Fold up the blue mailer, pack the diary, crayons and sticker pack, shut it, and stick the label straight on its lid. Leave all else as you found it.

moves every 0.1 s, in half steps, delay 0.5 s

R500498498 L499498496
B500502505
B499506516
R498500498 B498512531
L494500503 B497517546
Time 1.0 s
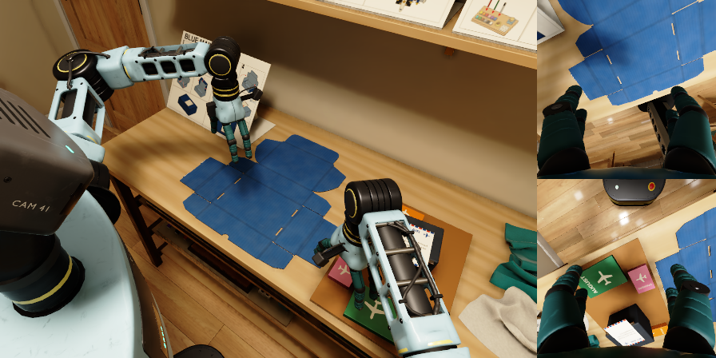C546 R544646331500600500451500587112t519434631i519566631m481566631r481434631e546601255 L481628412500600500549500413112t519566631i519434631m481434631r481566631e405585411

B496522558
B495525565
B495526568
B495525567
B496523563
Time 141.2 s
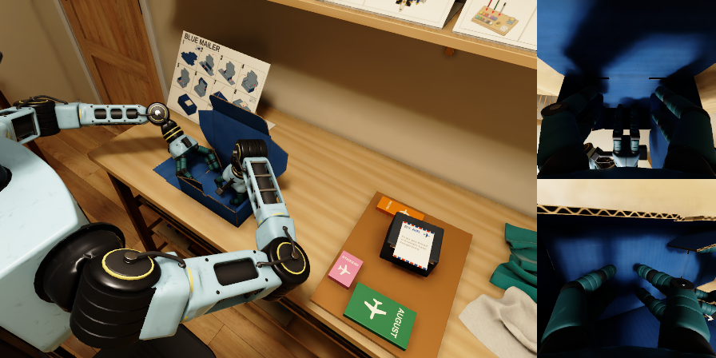C546 R478678411470593522426463555026t519479631i519521631m481521631r481479631e509632324 L454676429556571457561500580074t518545631i519455631m481455631r481545631e352624429

Rt500491502
hold
hold
hold
Rr500492501
Lr500502500
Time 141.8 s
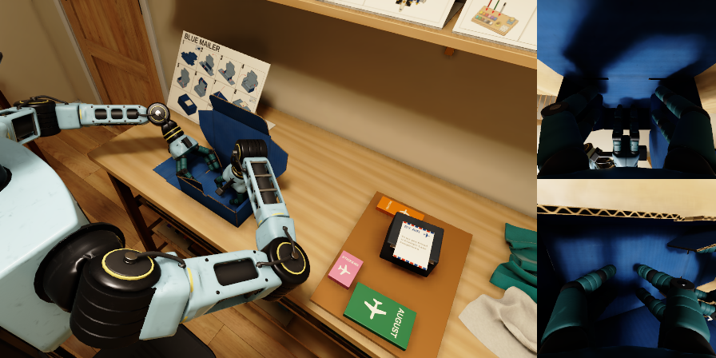C546 R478678411470593522426463555026t519479631i519521631m481521631r481479631e509632324 L455676429556571457561500580074t518545631i519455631m481455631r481545631e352624429

Rt500490502 Lm500498499
hold
Rr500493502
hold
Lm500499500
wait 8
Rt500491502r500494502 Lr500501499
Rt500491503
hold
Lr500501500
hold
hold
hold
hold
hold
hold
Lr500501501
hold
Rt499491502
hold
hold
L489500508t500488500i500512500m500512500r500490500
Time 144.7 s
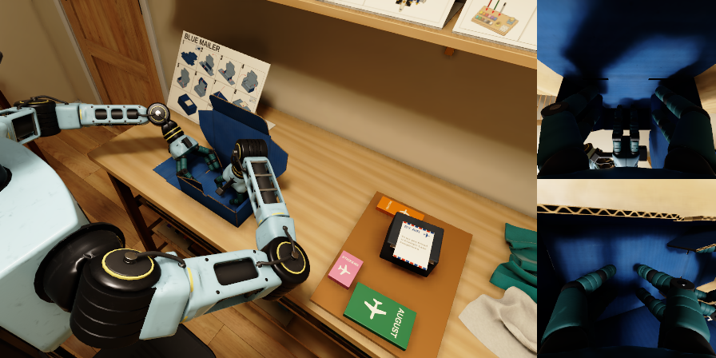C546 R478678411470593522425463555026t519479631i519521631m481521631r481479631e509632324 L455676429556571458561500580074t518545631i519455631m481454631r481546631e352624429

L475500519
L459498532t500488500i500512500m500512500r500490499
L444496541t500488500i500512500m500512500r500489499
Rt500490501 L432492551t500488500i500512500m500512500r500488500
L425490556496496503500t500488500i500512500m500512500r500488500
L434490551482480513500t500488500i500513500m500512500r500488500
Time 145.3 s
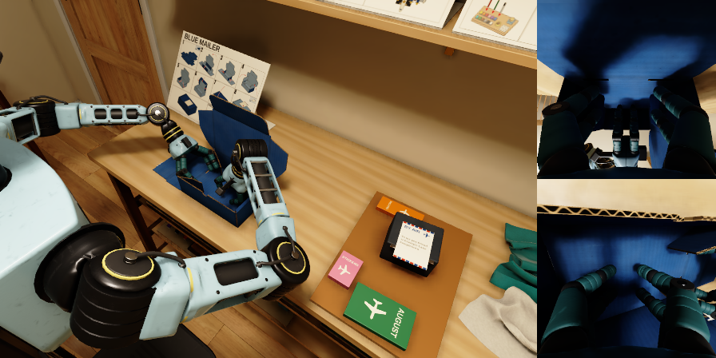C546 R478678411470593522425463555026t518479631i519521631m481521631r481479631e509632324 L454676430556571458561500580063t518539631i519460631m481460631r481541632e352624429

L448492540466462524500t500494500i500506500m500510500r500488500
Rt500491502 L461494530455448533500t500495500i500506500m500505500r500495500
Rt500495501i500499500m500499500r500498501 L466496526450442536500i500504500m500504500r500495500
Rt500502500i500494499m500494499r500506499 L468496526450440538500t500496499i500505499m500504499r500496499
Rt500505499i500491498m500491498r500509498 L468496524448438538500t500499500i500502500m500502500r500497500
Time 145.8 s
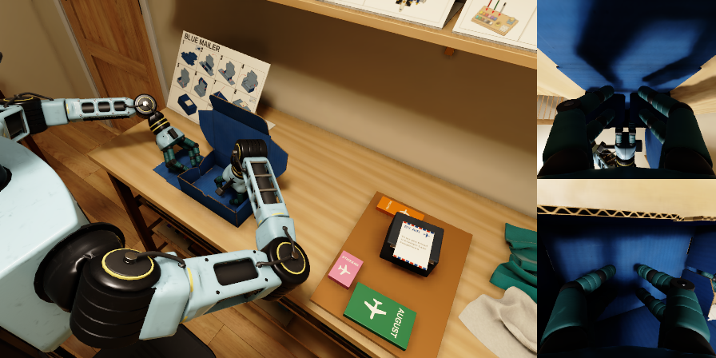C546 R478678411470593523426463555026t519479631i519521631m481521631r481479631e509632324 L441675439557571458559501581027t518521631i519477631m481477631r481525631e344622428

Rt500504499r500508498 L468494524450438538500
Rt500501500i500497499m500497499r500502499 L466494524450440536500
Rt500497502i500502500m500501500r500498501 L465494523448440536500
Rt500495503i500504501m500504501r500495502 L465496523448440538500
Ri500504501m500504501r500495502 L466496524453438541500
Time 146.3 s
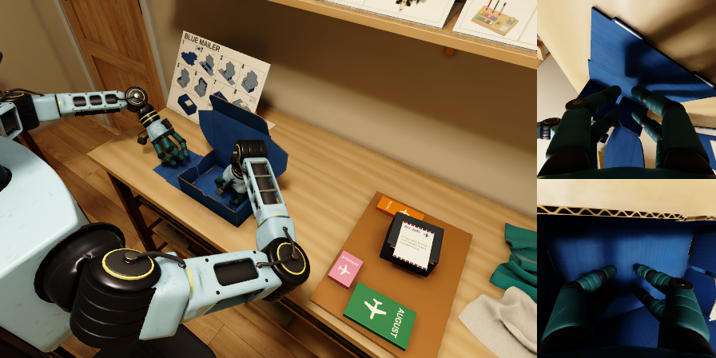C546 R478678411471593523426463556024t519480630i519520631m481520631r481480630e509632324 L433674445556570456526535590012t518514631i519485631m481485631r481516631e340619428

Rt500495502i500503501m500504501r500495502 L466498524463442545500
Rt500494502i500503501r500495502 L469506522489454553500
Rr500494502 L473514519514470556500
Rm500502501 L482512513520484545500
hold
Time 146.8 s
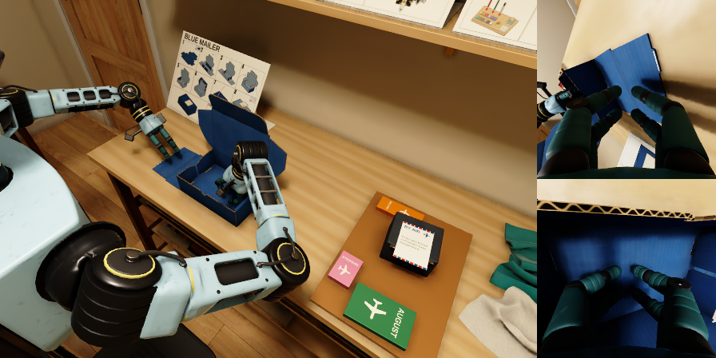C546 R478679411470593522426462555014t519486629i519516630m481515630r481487629e509632324 L425673451557569456469568567011t518514631i519486631m481486631r481514631e337616428

Ri500501500
hold
hold
hold
hold
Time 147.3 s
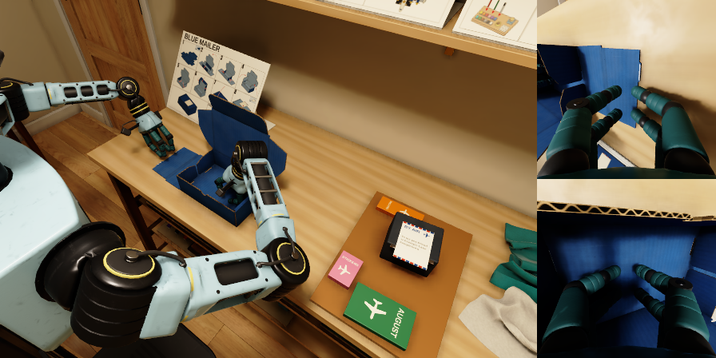C546 R478679411470593523426462555018t518485629i519519631m481519631r481486629e509632324 L419675456542585468432553552011t518514631i519486631m481486631r481514631e336612428

hold
L500498498
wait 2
L502512498508502509500
L504524499515502518500
L508528497516502520500
L509522494513500516500
L512512490
L514504487
L514504487
